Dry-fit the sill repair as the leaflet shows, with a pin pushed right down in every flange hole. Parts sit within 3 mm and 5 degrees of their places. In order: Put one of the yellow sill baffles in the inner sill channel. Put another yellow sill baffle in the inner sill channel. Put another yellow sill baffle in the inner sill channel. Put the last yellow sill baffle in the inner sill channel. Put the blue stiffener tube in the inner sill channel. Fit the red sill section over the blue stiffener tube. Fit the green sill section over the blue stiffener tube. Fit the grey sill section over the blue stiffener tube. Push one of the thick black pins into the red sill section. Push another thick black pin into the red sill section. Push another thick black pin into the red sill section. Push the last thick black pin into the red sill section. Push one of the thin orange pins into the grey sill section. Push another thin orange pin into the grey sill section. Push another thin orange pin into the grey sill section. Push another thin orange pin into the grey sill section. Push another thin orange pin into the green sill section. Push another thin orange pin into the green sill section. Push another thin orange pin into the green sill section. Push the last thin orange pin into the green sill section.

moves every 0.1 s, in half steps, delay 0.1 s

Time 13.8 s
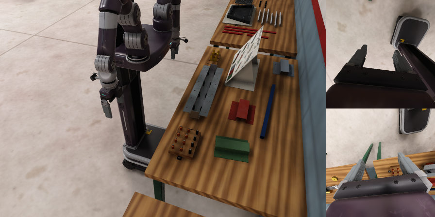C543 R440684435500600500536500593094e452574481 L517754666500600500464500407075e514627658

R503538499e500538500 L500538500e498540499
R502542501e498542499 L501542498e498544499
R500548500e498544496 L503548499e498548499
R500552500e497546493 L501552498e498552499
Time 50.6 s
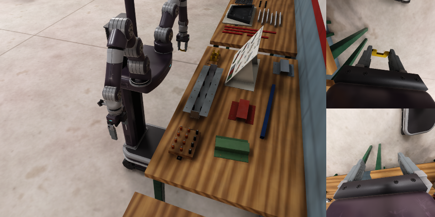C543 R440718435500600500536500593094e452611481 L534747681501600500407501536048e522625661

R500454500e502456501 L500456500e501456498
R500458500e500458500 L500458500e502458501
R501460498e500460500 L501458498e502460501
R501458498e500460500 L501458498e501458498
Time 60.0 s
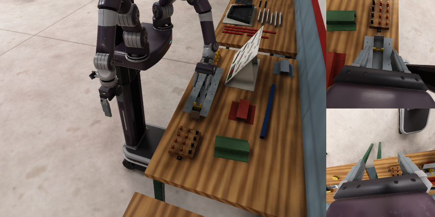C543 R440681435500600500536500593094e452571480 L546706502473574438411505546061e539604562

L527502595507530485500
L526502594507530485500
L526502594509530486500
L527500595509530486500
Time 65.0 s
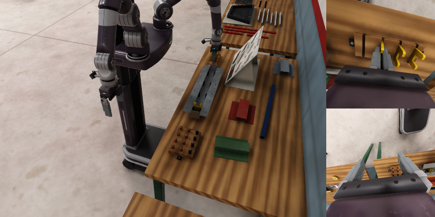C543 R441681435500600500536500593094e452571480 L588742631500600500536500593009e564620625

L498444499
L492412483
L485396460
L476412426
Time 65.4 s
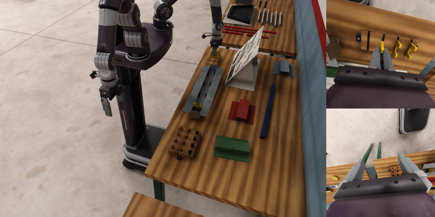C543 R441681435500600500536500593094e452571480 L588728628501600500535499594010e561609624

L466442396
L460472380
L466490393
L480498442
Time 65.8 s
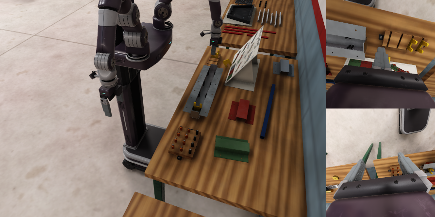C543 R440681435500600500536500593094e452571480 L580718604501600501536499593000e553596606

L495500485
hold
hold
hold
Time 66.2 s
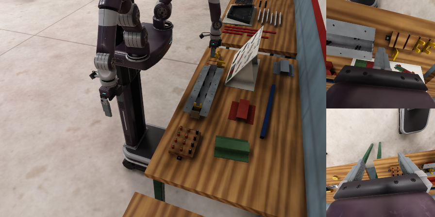C543 R441681435500600500536500593094e452571480 L580718602500600500536500593000e553596604

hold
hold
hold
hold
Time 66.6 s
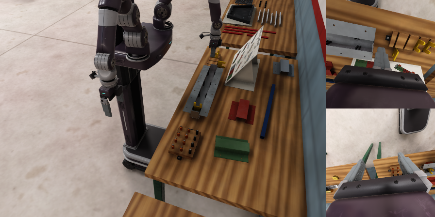C543 R441681435500600500536500593094e452571480 L580718601500600500536500593000e553596604

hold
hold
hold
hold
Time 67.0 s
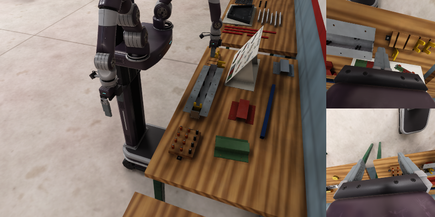C543 R441681435500600500536500593094e452571480 L580718602500600500536500593000e553596604

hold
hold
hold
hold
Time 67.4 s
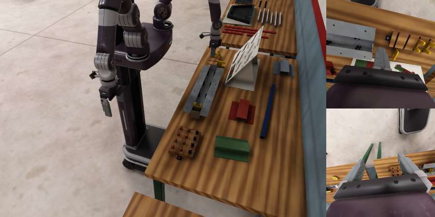C543 R441681435500600500536500593094e452571480 L580718602500600500536500593000e553596604

hold
hold
L518510513502502504510
L541520526505504510516
L560530536508506517500
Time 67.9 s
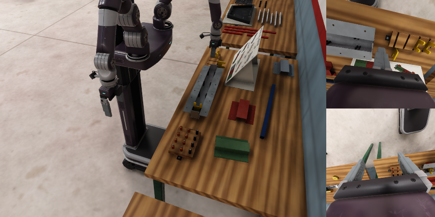C543 R440681435500600500536500593094e452571480 L581718602499600501536500593011e554597605

L573536541509508520509
L578538545509508520500
L574538544508506517503
L554538534506506513500
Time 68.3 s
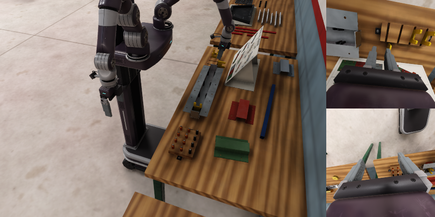C543 R441681435500600500536500593094e452571480 L595726610485599506541500591025e565611608

L530536519505504508500
L512522510
hold
L499500502501500498500
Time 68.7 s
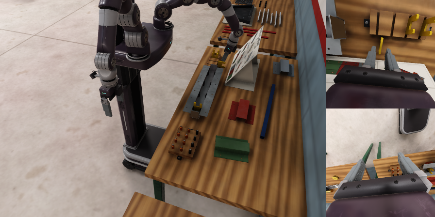C543 R441681435500600500536500593094e452571480 L603733615478597510543501590028e571624610

hold
hold
L500498500
hold
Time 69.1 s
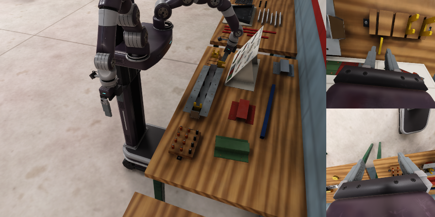C543 R441681435500600500536500593094e452571480 L604733615478597511543500590028e571624609

hold
L497512501500500500497
L497524501499500502495
L497534501
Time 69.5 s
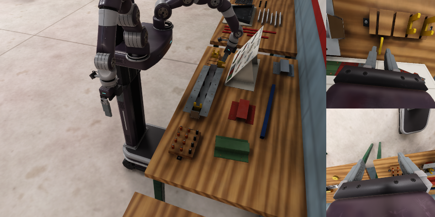C543 R441681435500600500536500593094e452571480 L603735615478597511543500590023e571625609

L499536502498500499500
L499530502
L499518502
L499508502
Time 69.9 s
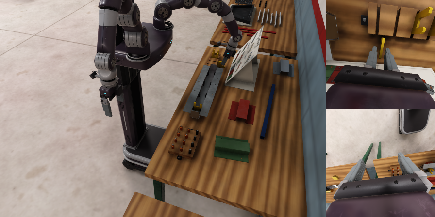C543 R441681435500600500536500593094e452571480 L604742615478597510543501590023e572632610

L499502502501500498497
hold
L499498502500500500500
hold
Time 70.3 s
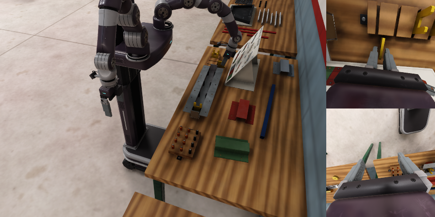C543 R441681435500600500536500593094e452571480 L604742615478597510543500590020e572633609

L497498501500500500480
hold
hold
hold
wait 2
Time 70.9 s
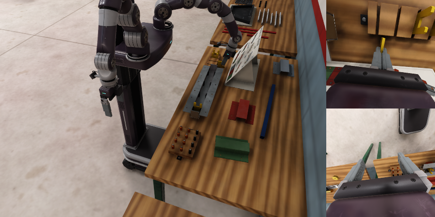C543 R441681435500600500536500593094e452571480 L603742615478597510543500590005e572633609

L499490502
L499472502
L499456502
L499444502
L496444502
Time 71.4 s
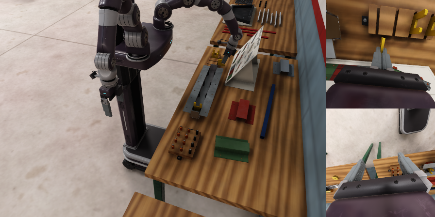C543 R441681435500600500536500593094e452571480 L604737615479597510543500590005e571628609

L496452502
L499470502
L499486502
hold
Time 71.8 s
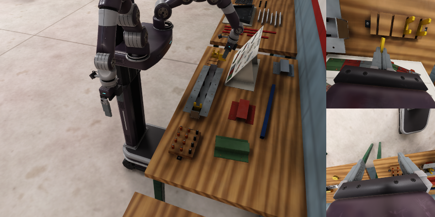C543 R441681435500600500536500593094e452571480 L603728615478597510543500590005e570620609

hold
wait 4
L497500501
hold
hold
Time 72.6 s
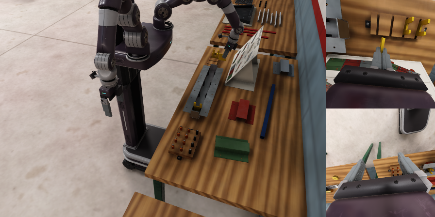C543 R441681435500600500536500593094e452571480 L603728615478597510543500590005e570620609

L499498502
hold
L497496505499500497500
L494494506500500493500
L492492509500500488500
L492490509500500486500
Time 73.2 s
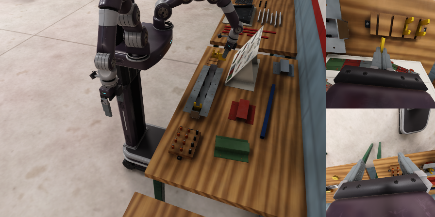C543 R441681435500600500536500593094e452571480 L603727615480598510543499590005e569618610

L491488511499500483500
L491488511498502480500
L491488511498502477500
L491488511497502475500
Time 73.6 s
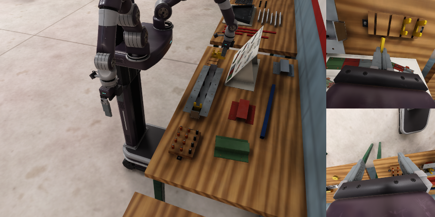C543 R441681435500600500536500593094e452571480 L601725617493599510543494590005e565611611

L491488511494504472500
L491488511491504473500
L490488512492504471500
L490490515490504470500
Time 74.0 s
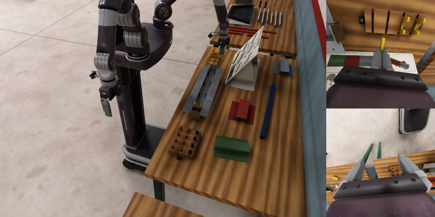C543 R441681435500600500536500593094e452571480 L600723619513599506544489589005e560604614

L488492511486506470500
L489494510480506471500
L489498507478504472500
L487500509479502470500
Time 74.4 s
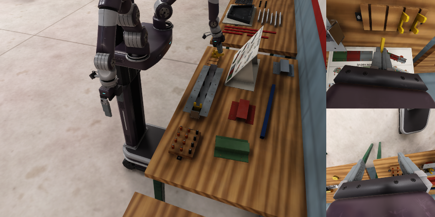C543 R441681435500600500536500593094e452571480 L598721622534594496544487589005e559600621

L487500509479502470500
L486502510478502472500
L486504510476500471500
L489508510476498471500
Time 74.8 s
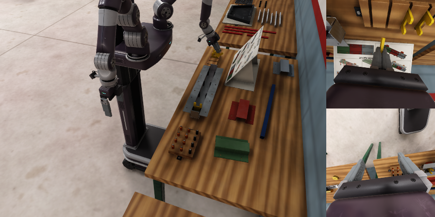C543 R440681435500600500536500593094e452571480 L595722624553583482544492590005e558605633

L489510510476498471500
L488510511478498472500
L488510511479496473500
L488512511480496471500
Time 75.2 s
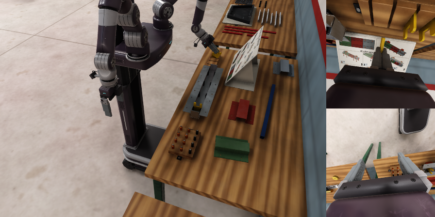C543 R441681435500600500536500593094e452571480 L593724626569565470542498591005e555617646

L490512512483496470500
L488512511485496472500
L488512511488496474500
L489512510492496476500
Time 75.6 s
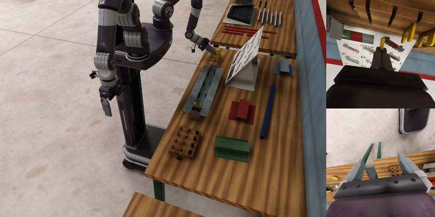C543 R440681435500600500536500593094e452571480 L590727628582545464539502592005e550633656

L492512509492496479500
L492510509493496481500
L492510509495498485500
L493508507497498489500
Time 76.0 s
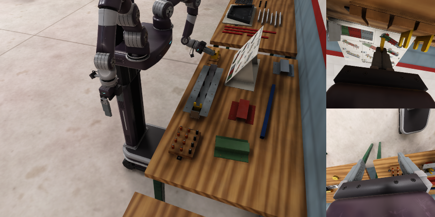C543 R440681435500600500536500593094e452571480 L588729630589529464537501593005e545645661

L495504504
L497500501501500498500
hold
L501500498
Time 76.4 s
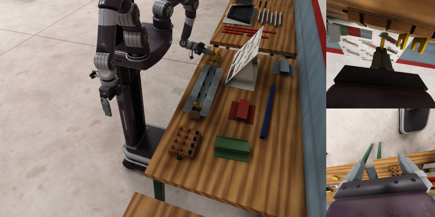C543 R440681435500600500536500593094e452571480 L587731631590524465536500593005e543649662

hold
hold
hold
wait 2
L503500499
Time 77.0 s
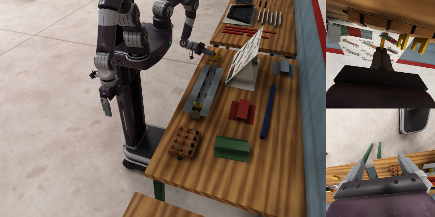C543 R440681435500600500536500593094e452571480 L587731631590524465537500593005e543650662

hold
hold
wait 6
L498506503502498501500
L498512506
